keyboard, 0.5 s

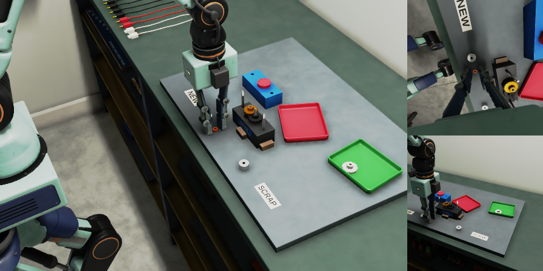R -30 723 842, 0 100 0, 90 0 44, 21. Base. Camera 761, -5 67 74, 100 7 0

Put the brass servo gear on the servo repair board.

> d4 r64
